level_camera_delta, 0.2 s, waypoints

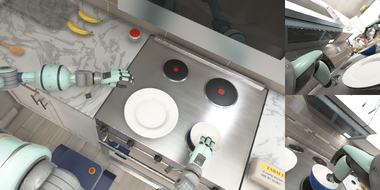R 337 933 272, 33 77 55, 45 -64 62, 36, tips 15 21 124, 21 72 125, 4 72 125, -12 73 122. L 26 969 570, 74 66 8, -66 75 -11, 32, tips 15 -24 124, 21 -70 125, 4 -70 125, -12 -71 122. Camera 1079, 9 88 47, 100 -10 0

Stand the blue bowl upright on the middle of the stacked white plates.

R502507502498500497499t500500500i500500500m500501500r500499500 L506507498503501502499t500500500i500500500m500500500r500500500
